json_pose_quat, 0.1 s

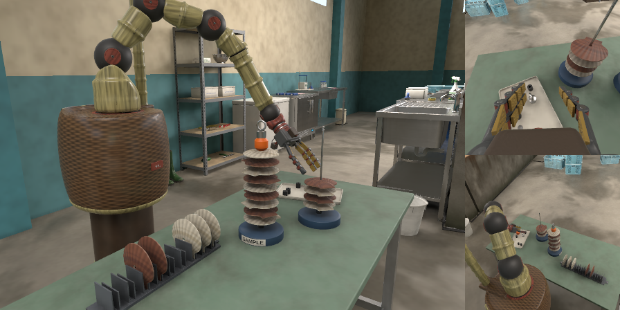R 648 365 132, 67 -21 -71, -28 -96 1, 77. Base. Camera 986 -879 490, -46 85 -24, 88 47 -2
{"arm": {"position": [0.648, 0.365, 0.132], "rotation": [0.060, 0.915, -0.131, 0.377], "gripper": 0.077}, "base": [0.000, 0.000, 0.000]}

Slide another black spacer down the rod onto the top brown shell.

{"arm": {"position": [0.638, 0.410, 0.113], "rotation": [0.028, 0.923, -0.055, 0.379], "gripper": 0.041}}
